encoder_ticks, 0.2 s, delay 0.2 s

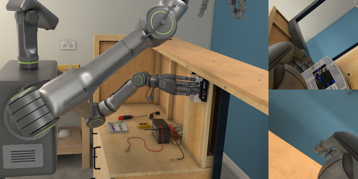R joints 121 9 37 14 -116 26, 709 21 729, 0 0 -100, 100 0 0, 114, tips 18 -13 147, 25 124 148, 5 125 149, -15 125 145, -33 123 122. L joints 30 41 116 62 -45 -93, 742 301 382, 100 0 0, 0 100 0, 78, tips 19 -9 148, 25 -105 149, 5 -105 149, -15 -105 144, -33 -102 130. Torso joints 744. Camera 185 -1109 759, 19 95 -25, 98 -19 3
3420,2146,2468,2204,723,2338,114,18,-13,147,25,124,148,5,125,149,-15,125,145,-33,123,122,2386,2514,3363,2757,1538,989,78,19,-9,148,25,-105,149,5,-105,149,-15,-105,144,-33,-102,130,744

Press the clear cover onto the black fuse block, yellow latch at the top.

3420,2146,2468,2204,723,2338,114,18,-13,147,25,124,148,5,125,149,-15,125,145,-33,123,122,2403,2501,3332,2768,1535,961,63,18,-43,143,25,-87,148,5,-93,148,-14,-99,144,-33,-102,130,744
